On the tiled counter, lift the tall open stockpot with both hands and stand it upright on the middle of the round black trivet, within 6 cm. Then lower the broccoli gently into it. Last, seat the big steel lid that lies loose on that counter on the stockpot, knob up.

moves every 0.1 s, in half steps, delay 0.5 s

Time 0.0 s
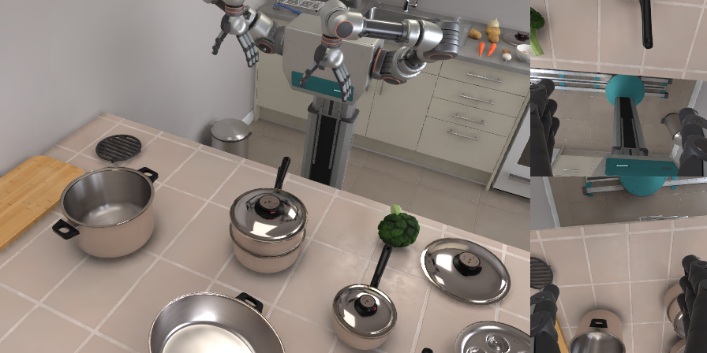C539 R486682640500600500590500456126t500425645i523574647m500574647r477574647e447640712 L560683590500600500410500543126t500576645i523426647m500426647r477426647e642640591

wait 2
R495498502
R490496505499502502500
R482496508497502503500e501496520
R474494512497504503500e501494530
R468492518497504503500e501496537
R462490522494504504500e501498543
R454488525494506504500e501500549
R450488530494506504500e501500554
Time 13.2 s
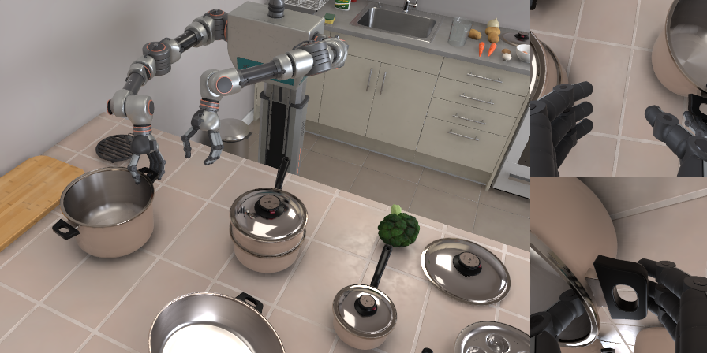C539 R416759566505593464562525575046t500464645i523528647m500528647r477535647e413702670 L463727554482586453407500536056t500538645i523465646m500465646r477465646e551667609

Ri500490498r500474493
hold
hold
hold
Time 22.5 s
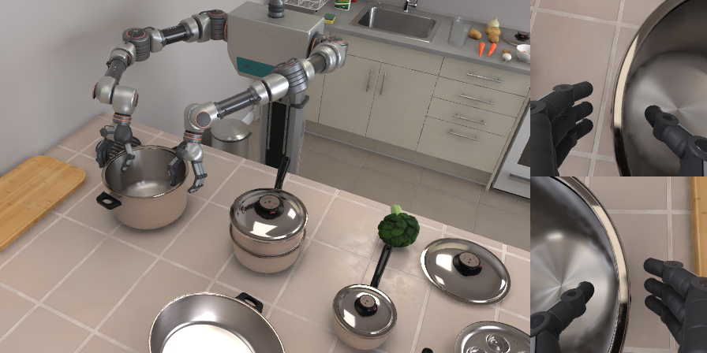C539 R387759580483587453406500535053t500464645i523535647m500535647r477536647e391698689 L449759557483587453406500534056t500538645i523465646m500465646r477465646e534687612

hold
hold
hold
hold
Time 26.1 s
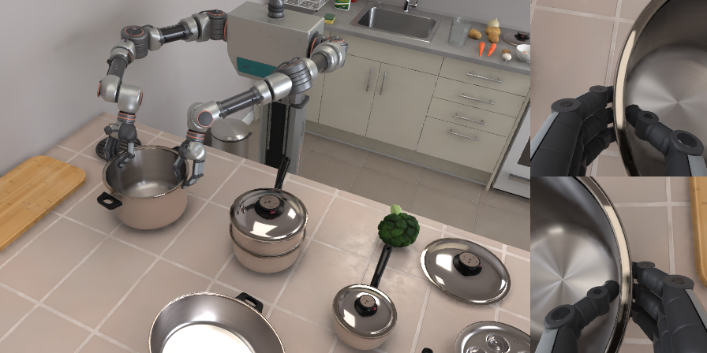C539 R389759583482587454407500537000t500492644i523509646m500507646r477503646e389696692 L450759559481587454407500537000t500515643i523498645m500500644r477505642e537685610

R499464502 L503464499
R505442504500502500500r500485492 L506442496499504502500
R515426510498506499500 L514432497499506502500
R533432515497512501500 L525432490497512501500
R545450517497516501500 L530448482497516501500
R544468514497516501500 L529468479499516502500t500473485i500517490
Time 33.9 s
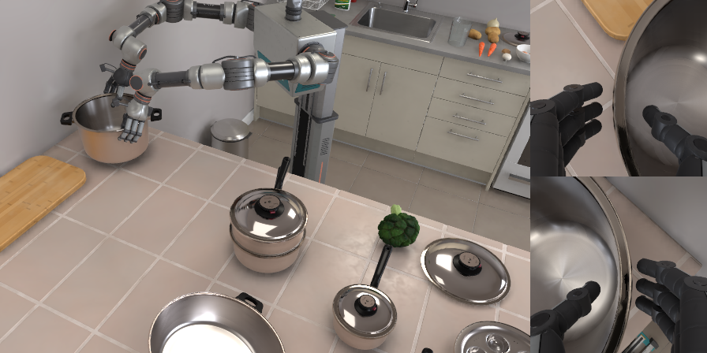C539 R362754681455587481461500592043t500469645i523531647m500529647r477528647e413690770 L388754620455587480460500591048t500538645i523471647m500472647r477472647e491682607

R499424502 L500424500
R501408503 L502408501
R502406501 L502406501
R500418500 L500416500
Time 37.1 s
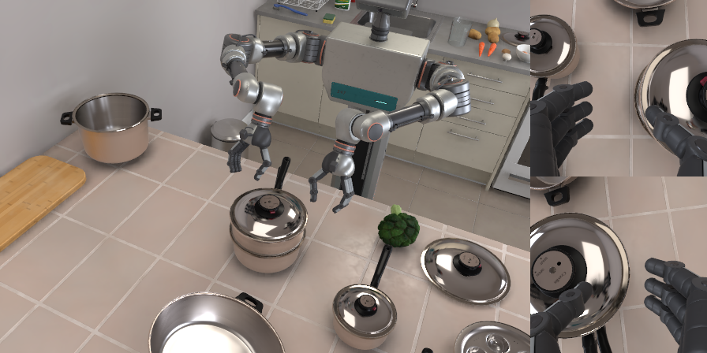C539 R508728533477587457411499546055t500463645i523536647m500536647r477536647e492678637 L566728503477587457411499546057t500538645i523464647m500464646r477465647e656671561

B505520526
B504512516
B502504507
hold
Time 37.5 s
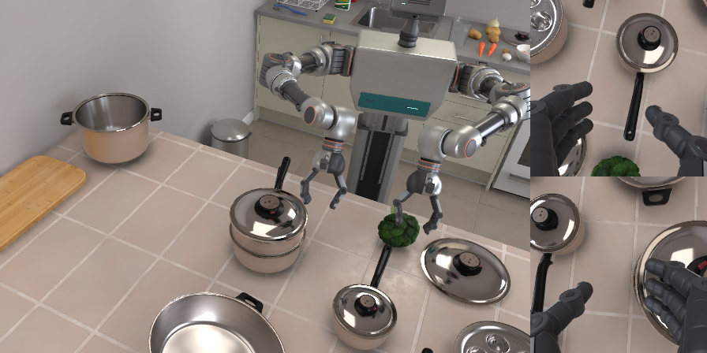C539 R559727504485587453404499529055t500463645i523536647m500536647r477536647e524678603 L622728486485587453404499529057t500538645i523464647m500464646r477465647e699671559

hold
hold
hold
hold
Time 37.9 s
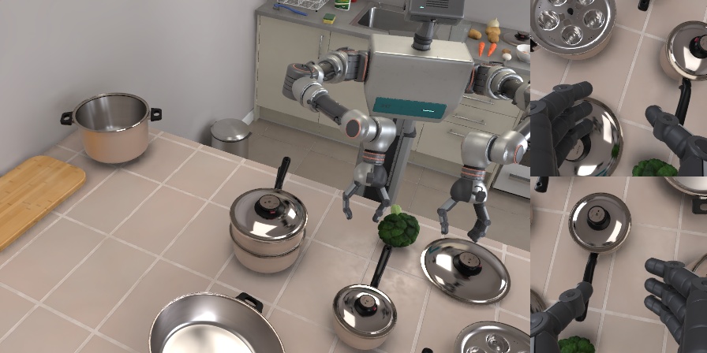C539 R583727494489587452402499520055t500463645i523536647m500536647r477536647e540678589 L647728480489587452402499520057t500538645i523464647m500464646r477465647e717671560

hold
hold
hold
hold
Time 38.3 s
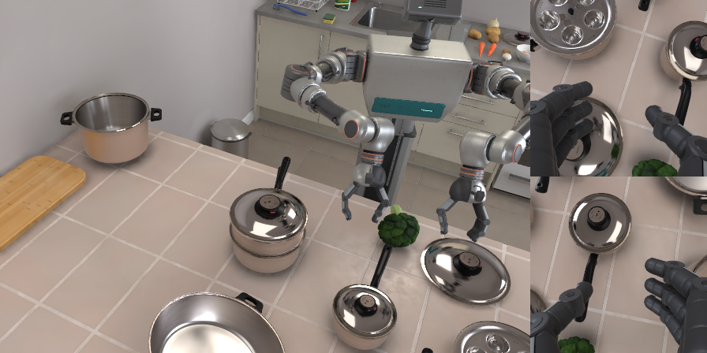C539 R581727494490587452402500520055t500463645i523536647m500536647r477536647e539678589 L646728481490587452402500520057t500538645i523464647m500464646r477465647e717671560

R510500508503514493500t500497500i500502500m500503500r500503500 L507504505503492503500t500502500i500497500m500497500r500496500
R519502518504530482500t500496500i500504500m500504500r500504500 L514510508508486507500t500508500i500491500m500491500r500491500
R527504525507542477500t500496500r500504500 L517514511510480508500t500513500i500486500m500486500r500486500
R529506530509548476500 L518514513511476511500t500513500i500488500m500488500r500488500
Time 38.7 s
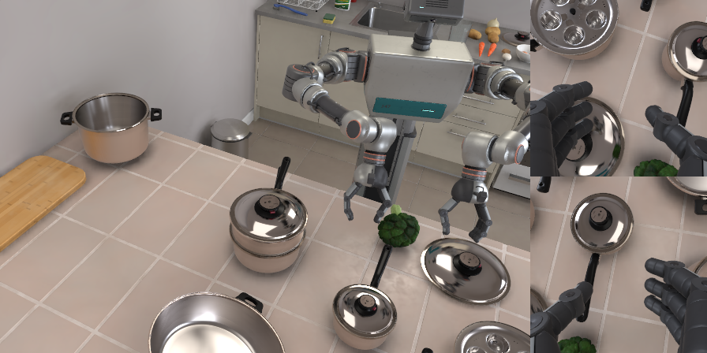C539 R583728493490587452402500520055t500463645i523536647m500536647r477536647e539678589 L647728480490587452402500520057t500538645i523464647m500464646r477465647e718671560

R531506531510552474500 L518514513513474511500
R529504530510554474500 L520516514514474509500
R531504531511554476500 L520518514512474509500
R531506531510554478500 L520518514512472509500t500501500
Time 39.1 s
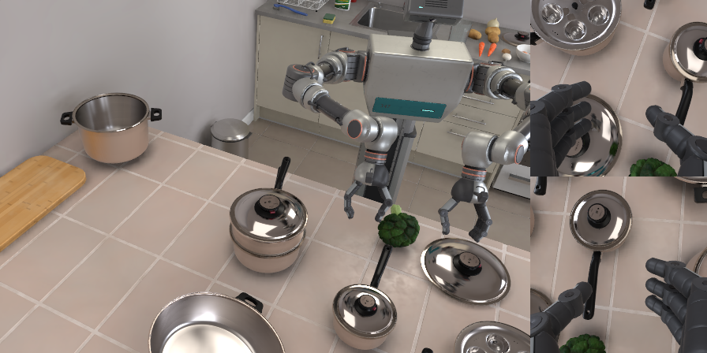C539 R584728495490588454405506530059t500461645i523538647m500538647r477538647e540678588 L648729481490588454401497515061t500540645i523461647m500461647r477461647e719671560

R531506531510556480500 L520516514512472509500
R531506531511556481500 L520516514512472509500
R531504531511556481500 L522516515512474507500
R531504531513558483500 L520516514512474507500
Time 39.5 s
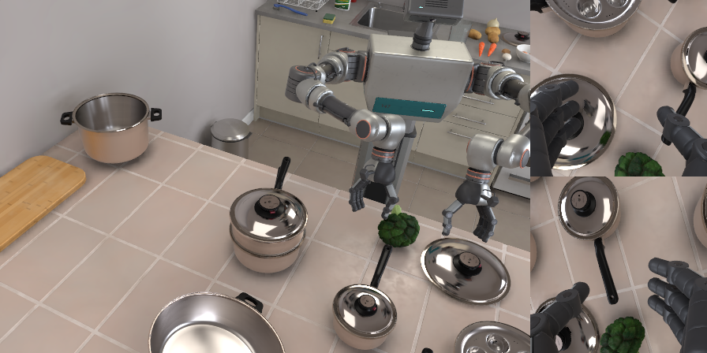C539 R591729502492593464426519565063t500459645i523540646m500539647r477540647e542679587 L652732484492591460401489495085t500552645i523450647m500450647r477450647e722672560

R531506531512558485500 L520516514512472507500
R529506530513558488500 L520516514511472506500
R531506531513558488500e515496493 L520516514511472506500
R531506531512558490500 L520516514511472504500
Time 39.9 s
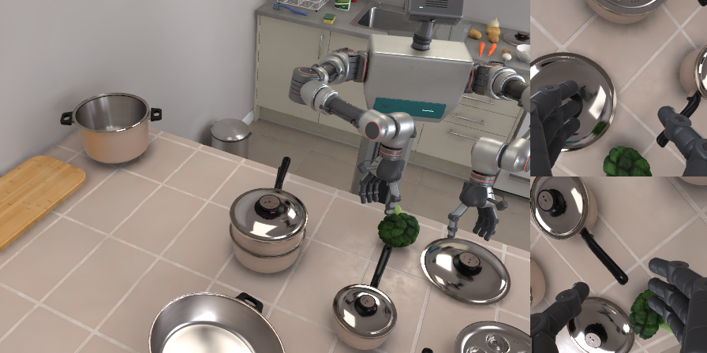C539 R598730509494596474462522590063t500459645i523540646m500539647r477540647e545679585 L657736488493594466405483473085t500552645i523450647m500450647r477450647e725673559

R530506533514558492500 L520516514511472504500
R530506533515558493500 L520516514511472504500
R531506531515558495500 L520516514511470504500
R530506528514558497500 L520516514512470502500
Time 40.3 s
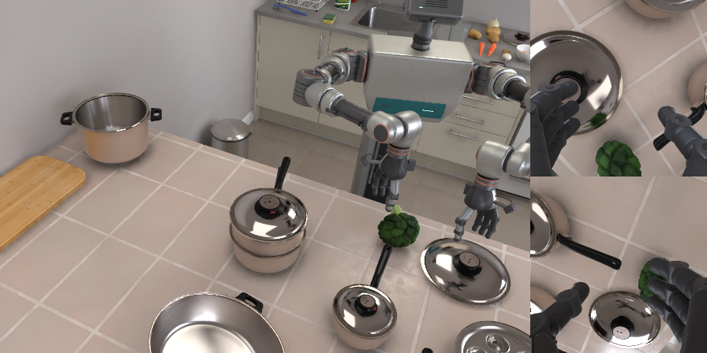C539 R604731517496599485506515599063t500459645i523540646m500539647r477540647e548680584 L661739491494596473414482453086t500553645i523450647m500450647r477450647e728675559

R531506531513558499500 L520516514512472502500
R531506531515558499500 L520516514510472502500
R531506531515560501500 L520516514510472502500
R531506531516560504500 L520516514510472502500
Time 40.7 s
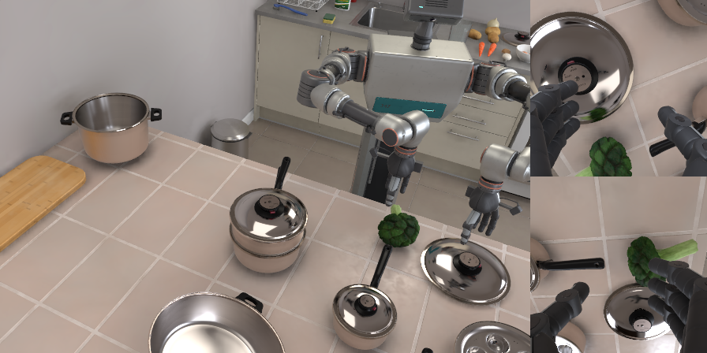C539 R611733524498600496549504587063t500459645i523540646m500539647r477540647e551680582 L666743494496598480427483434086t500553645i523450647m500450647r477450647e731676559

R531506531516558504500 L520518514511470500500
R531506531515558506500 L520518514511470500500e506498502
R530512533516556508500 L520522514511472500500e506504500
R528524534516552508500 L518532513509474499500
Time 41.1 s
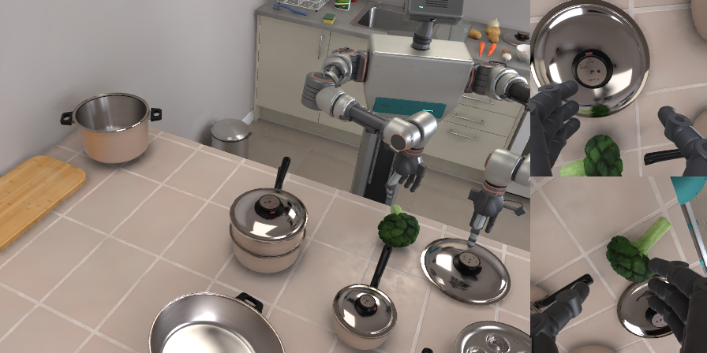C539 R618734531500600507581496558063t500459645i523540646m500539647r477540647e555681581 L670746498497599487443488418086t500553645i523450647m500450647r477450647e733677559

R522548532512540507500 L514554509507480498500
R515566529507522503500 L509572505504488500500
R507568522502510501500 L504570501
R501556515 L500556500
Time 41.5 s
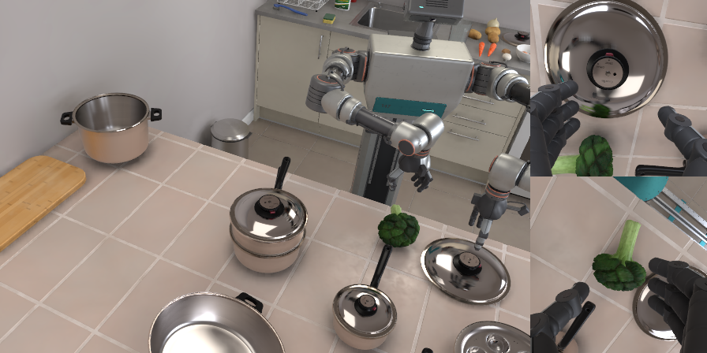C539 R625735538502598518599495516063t500459645i523540646m500539647r477540647e558682579 L675750501499600495463495407086t500553645i523450647m500450647r477450647e735678560

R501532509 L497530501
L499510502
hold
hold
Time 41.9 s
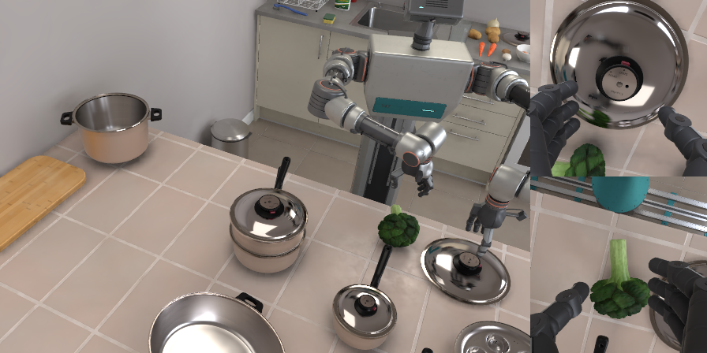C539 R630744545503597526599500487063t500459645i523540646m500539647r477540647e560687578 L678761503500600500478500403086t500553645i523450647m500449647r477450647e737684559

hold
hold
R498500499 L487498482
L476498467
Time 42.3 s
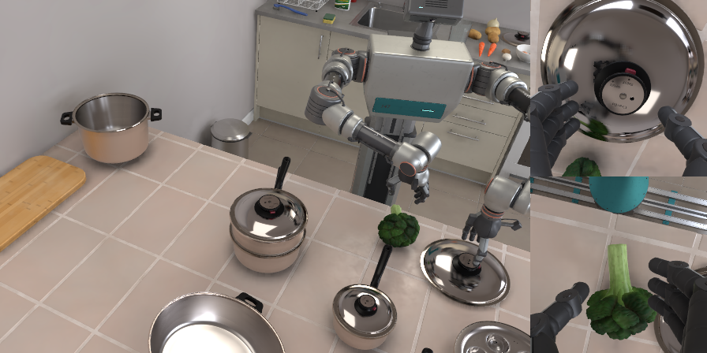C539 R630752547504597525599500485063t500459645i523540646m500539647r477540647e558691578 L678769503500600500478500402086t500553645i523450647m500449647r477450647e736688558

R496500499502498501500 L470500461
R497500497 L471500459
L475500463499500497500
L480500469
